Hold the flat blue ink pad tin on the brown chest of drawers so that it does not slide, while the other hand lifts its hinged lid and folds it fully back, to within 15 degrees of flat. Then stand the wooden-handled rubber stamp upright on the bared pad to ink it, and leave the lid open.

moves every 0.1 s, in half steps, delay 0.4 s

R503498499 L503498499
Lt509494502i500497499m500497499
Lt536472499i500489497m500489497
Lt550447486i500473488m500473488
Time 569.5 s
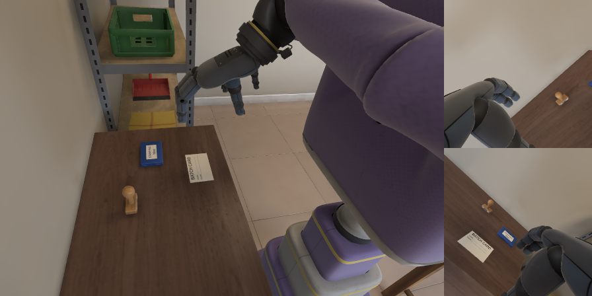C541 R524588426499600500403499477083t517489604i526592607m507592607e599560485 L503560341501600500597499523083t517511604i526408607m507408607e553519275

Lt538428469i500473486m500473486
Lt502426459i500479486m500479486
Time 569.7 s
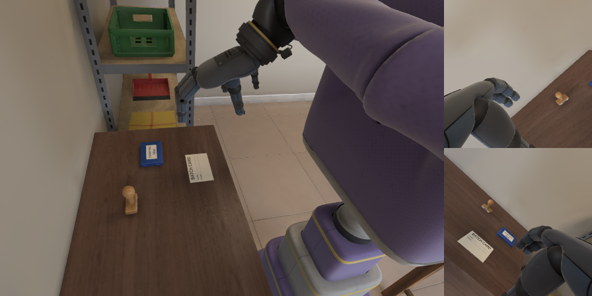C541 R524589426499600500403499477083t517489604i526592607m507592607e599560485 L503560341501600500597499523083t519510605i526408606m507408606e553519275

Lt483449470
Lt480475486i500493494m500493494
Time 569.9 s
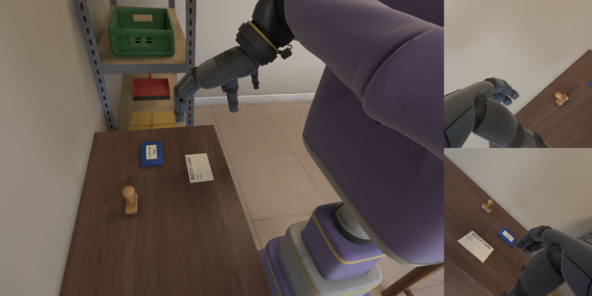C541 R524589426499600500403499477083t517489604i526592607m507592607e599560485 L503560341501600500597499523076t552487604i526395603m507395603e553519275

Lt490493497i500495495m500495495
Lt495498500i500496496m500496496
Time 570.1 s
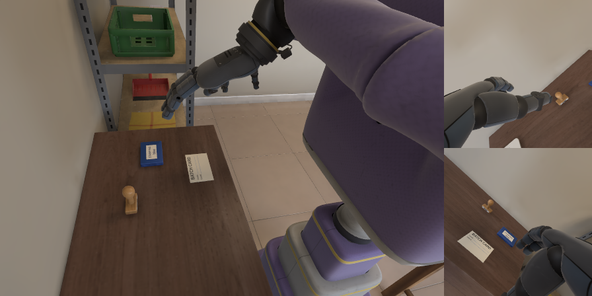C541 R524589426499600500403499477083t517489604i526592607m507592607e599560485 L503560341501600500597499523043t572437577i526379593m507379593e553519275

R489492494 L499500504500504500500
R467486492 L493504515500512500500
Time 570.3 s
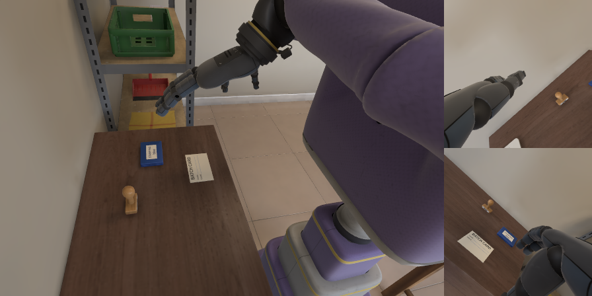C541 R524589426499600500403499477083t517489604i526592607m507592607e599560485 L503560341501600500597499523025t556414564i526374589m507374589e553519275

R445480489e426472508 L486508525500520500500
R433476485e414466506 L482512530502524501500t500499499i500499499m500499499
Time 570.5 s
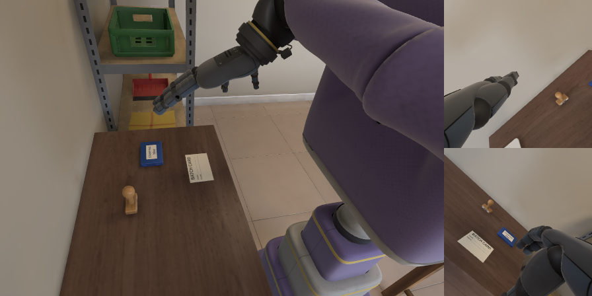C541 R524589426499600500403499477083t517489604i526592607m507592607e599560485 L503560341501600500597499523026t553413564i526371586m507371586e553519275

R429472486e417484491 L482512532501524503500
R426470483e425524466 L481512534499526502500
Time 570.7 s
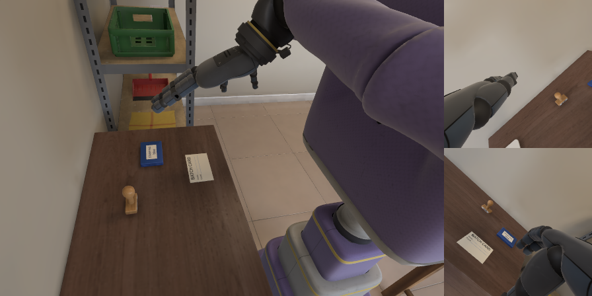C541 R520587425499600500403499477083t517489604i526592607m507592607e594559485 L502560343501600499598499519027t551412564i526370585m507370585e553519276

R424470482e428548444 L480512536500528500500t499500500
R417470478502500501500e421540439 L479514540502530501500t500500501
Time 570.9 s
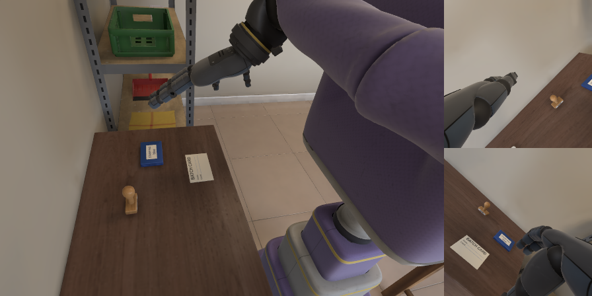C541 R513585424500600500403500477083t517489604i526592607m507592607e585555485 L499562346501600500599499510027t552412564i526370584m507370584e553520278

R410466478 L477514541502530501500t499500500
R406464479 L474516544500532500500
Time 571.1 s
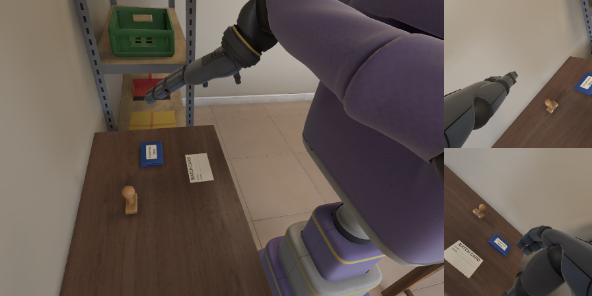C541 R505582422500600500403500477083t517489604i526592607m507592607e577557482 L497563350501600499600499501027t552412563i526369584m507369584e552521280

R404464478 L473516546499532502500
R404464478 L475516545501532503500t495498500
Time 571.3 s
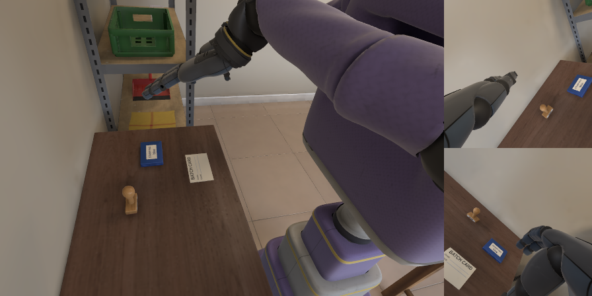C541 R496580420500600500403500477083t517489604i526592607m507592607e569561476 L494565354501600500599499490027t552412563i526369584m507369584e552522283

R406462479 L476516543502534501500t498499500
R414466481 L477514539502530501500
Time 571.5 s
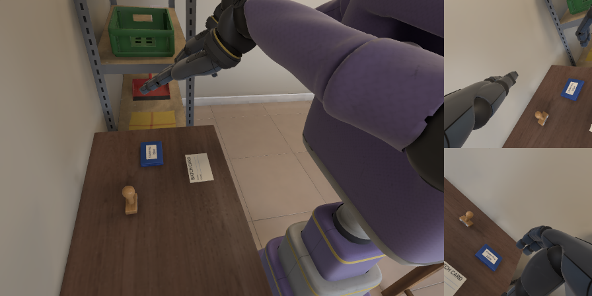C541 R485576418500600500403501477083t517489604i526592607m507592607e560562470 L491567359501600499598499478028t553413563i526369584m507369584e551523288

R426470483 L482512536501526503500
R443476486501500503500 L487510527499520502500
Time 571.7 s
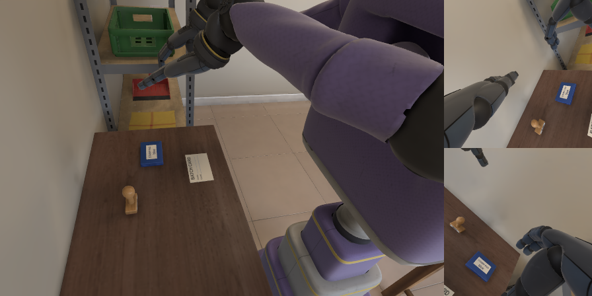C541 R474573416500600500403500477083t517489604i526592607m507592607e551560463 L488569364500600499594499466027t552412563i526369584m507369584e551525293

R459480489 L491506520500516500500e505498544
R477488495 L496502511502510501500e505496525
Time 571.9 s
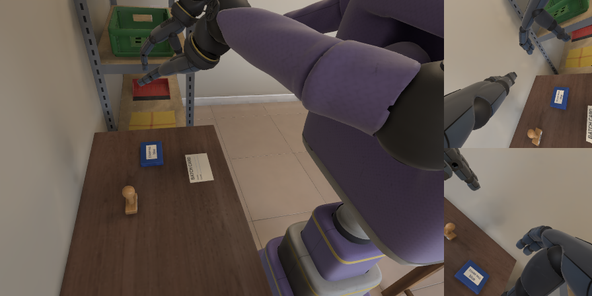C541 R464569414501600500403501477083t517489604i526592607m507592607e544558456 L485571369501600500589499455026t551411563i526369584m507369584e551526298

R492494498
hold
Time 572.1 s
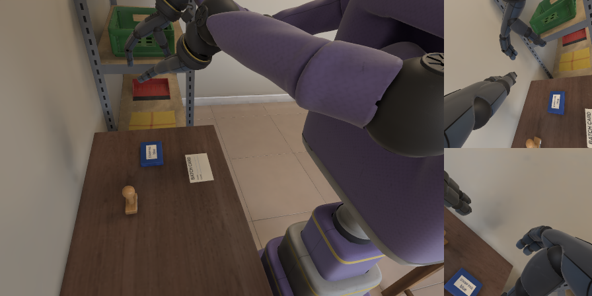C541 R458567412501600500403500477083t517489604i526592607m507592607e539555451 L483573372500600500586500448027t551412563i526369584m507369584e552527303

hold
hold
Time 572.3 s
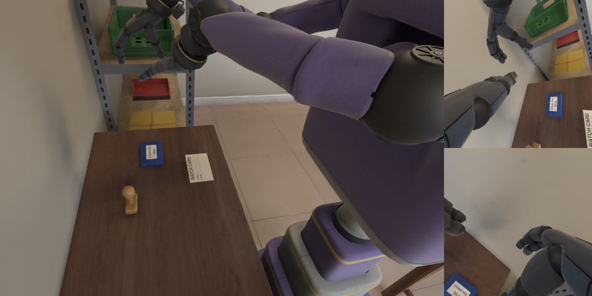C541 R454566412500600500403500477083t517489604i526592607m507592607e537553449 L482573374500600500583500445027t551412563i526369584m507369584e552526306

hold
hold
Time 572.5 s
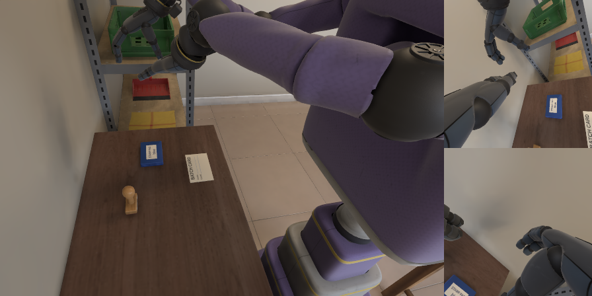C541 R454566412500600500403500477083t517489604i526592607m507592607e537553449 L482573374500600501583500444027t551412563i526369584m507369584e552526306

R505494497 L508494496
L508494494
R505494497
hold
